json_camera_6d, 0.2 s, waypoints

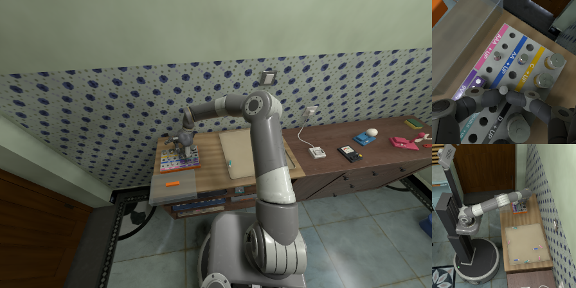R -224 64 888, -35 78 52, -65 -60 47, 6, tips 0 -17 158, 30 118 162, 0 13 161, -30 117 163. Base. Camera 1651, 0 -63 -78
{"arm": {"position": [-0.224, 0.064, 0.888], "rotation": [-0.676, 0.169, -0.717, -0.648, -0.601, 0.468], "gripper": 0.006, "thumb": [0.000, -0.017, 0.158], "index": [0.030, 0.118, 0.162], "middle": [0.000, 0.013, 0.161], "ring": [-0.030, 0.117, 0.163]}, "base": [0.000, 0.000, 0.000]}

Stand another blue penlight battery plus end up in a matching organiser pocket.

{"arm": {"position": [-0.222, 0.064, 0.892], "rotation": [-0.717, 0.274, -0.641, -0.649, -0.600, 0.469], "gripper": 0.002, "thumb": [0.000, -0.015, 0.157], "index": [0.030, 0.118, 0.163], "middle": [0.000, 0.011, 0.160], "ring": [-0.030, 0.117, 0.162]}, "base": [0.000, 0.000, 0.000]}
